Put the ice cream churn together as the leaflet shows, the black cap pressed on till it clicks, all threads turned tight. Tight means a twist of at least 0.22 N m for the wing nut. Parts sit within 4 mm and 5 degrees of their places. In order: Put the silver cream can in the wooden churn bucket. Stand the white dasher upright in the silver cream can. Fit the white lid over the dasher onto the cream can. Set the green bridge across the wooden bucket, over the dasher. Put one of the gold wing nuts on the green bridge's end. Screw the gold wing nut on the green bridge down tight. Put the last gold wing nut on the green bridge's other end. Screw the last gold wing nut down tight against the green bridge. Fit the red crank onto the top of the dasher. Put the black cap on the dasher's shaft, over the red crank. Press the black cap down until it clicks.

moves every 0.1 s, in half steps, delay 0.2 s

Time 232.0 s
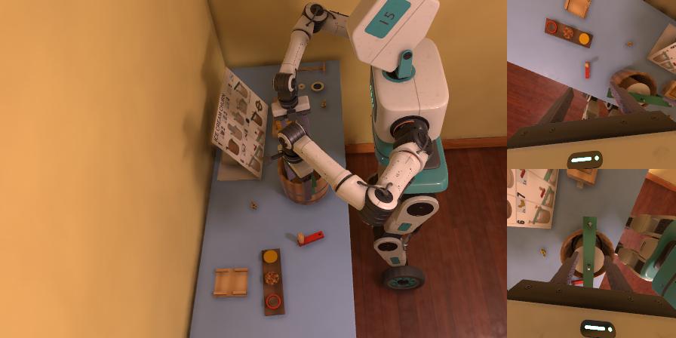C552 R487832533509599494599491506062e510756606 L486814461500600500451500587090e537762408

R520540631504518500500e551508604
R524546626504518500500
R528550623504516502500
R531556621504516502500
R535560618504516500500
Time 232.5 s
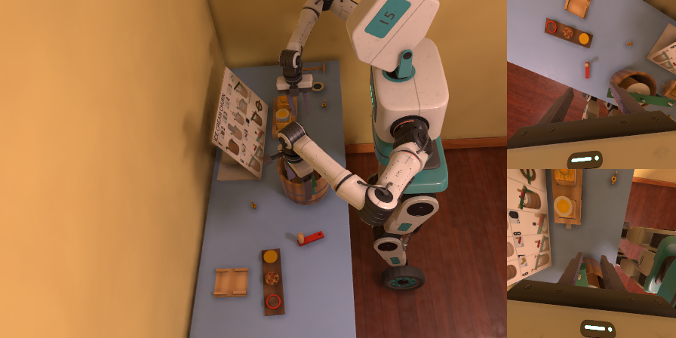C552 R491839569507600496599493486045e523757635 L486814461500600500451500587090e537762408

R539562615504516500500
R541566610504516500500
R546568606503514499500e588564562
R547572604503510499500e597576557
R546574597e591568541
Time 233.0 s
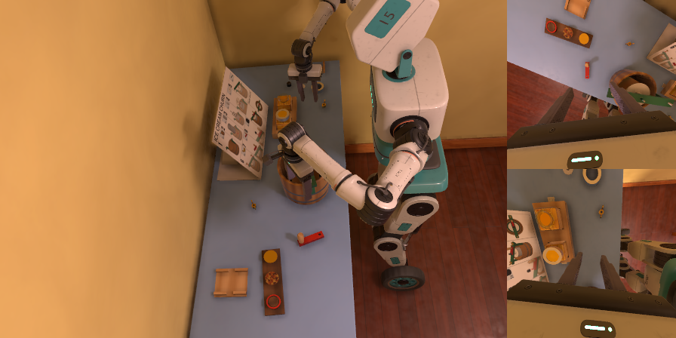C552 R501856600505600497595494471045e544769658 L486814461500600500451500587090e537762408

R542572586500502500500e581550525
R534564562e559538516
R523550538
R511530519503500499500
hold
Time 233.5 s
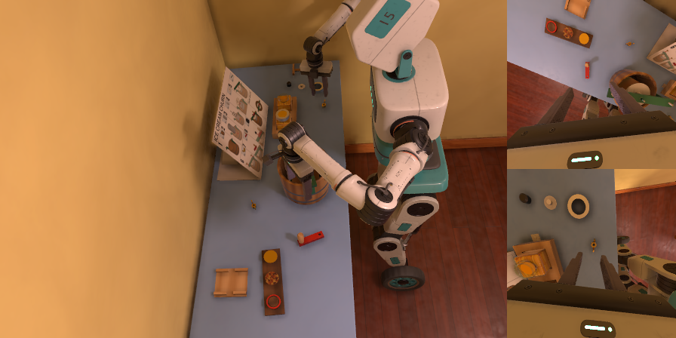C552 R512875624505600497594494466045e567785668 L486814461500600500451500587090e537762408

hold
hold
hold
hold
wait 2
R499500497
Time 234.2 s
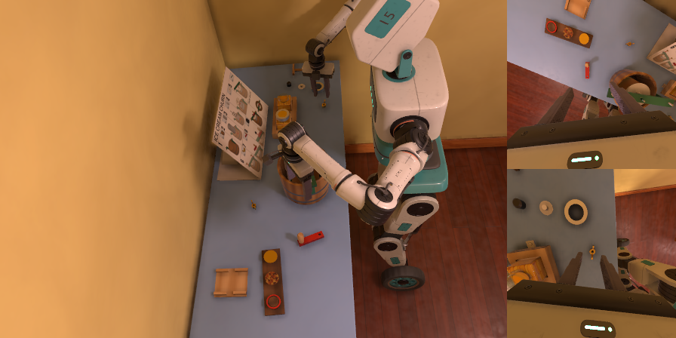C552 R514879627506600498594494466045e568786669 L486814461500600500451500587090e537762408

hold
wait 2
R504524497500496500500
R506548496500490500489
R506560496
R505558498e486518497 Le500500500
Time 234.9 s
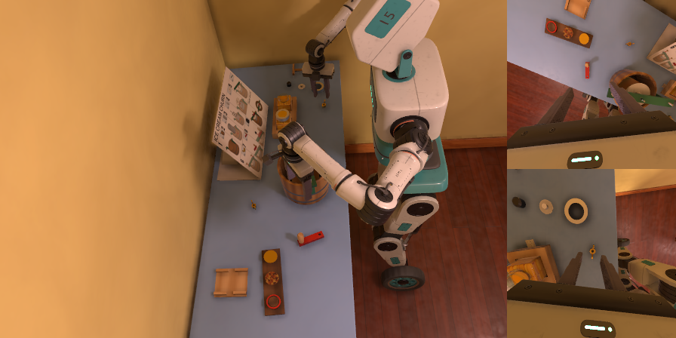C552 R514881626506600498594494467045e567786668 L486814461500600500451500587090e537762408

R503546499
R503530499499498502500
R500514500
hold
hold
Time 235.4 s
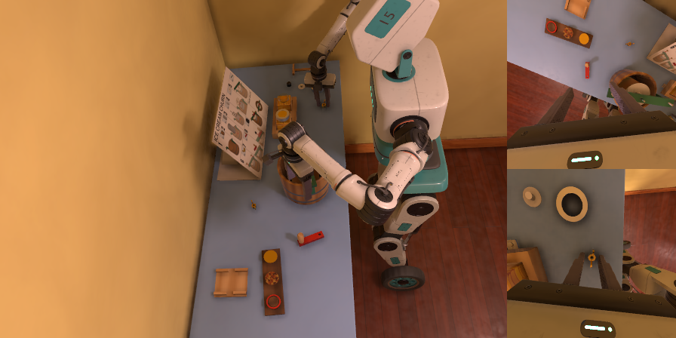C552 R515894625506600498595494471034e562790667 L486814461500600500451500587090e537762408

R500500500500502500466
hold
hold
hold
hold
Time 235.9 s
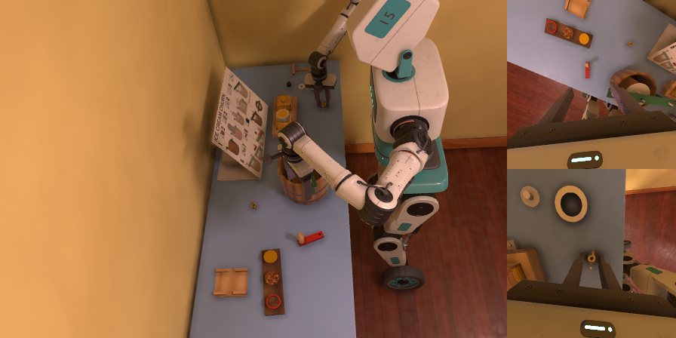C552 R515894625506600498595494470034e563790667 L486814461500600500451500587090e537762408

hold
hold
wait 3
R500484500
R499466497500496500500
R496454485500484500500
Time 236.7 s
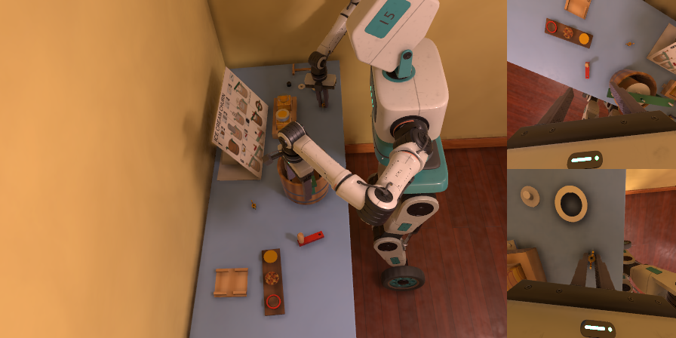C552 R515894625506600498595494470017e563790667 L486814461500600500451500587090e537762408

R493448470500468500500
R483436445499448502500
R478428424499436502500
R475424411499436502500
R470424407500440500500e415464469
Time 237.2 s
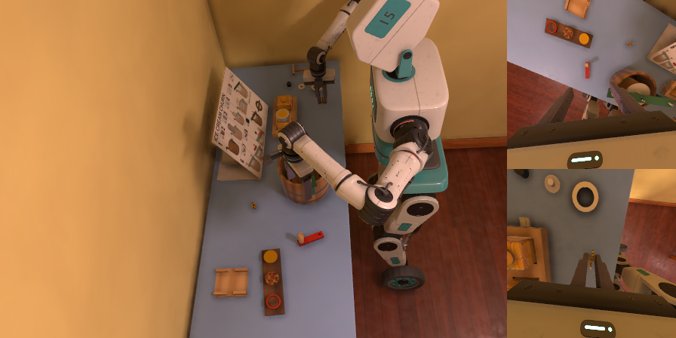C552 R513881619505600499600495494017e561788667 L486814461500600500451500587090e537762408

R469426406500446500500e408458456
R467426405500450500500e411456449
R466428403497450501500
R464430402497450501500
R461432403500452500500
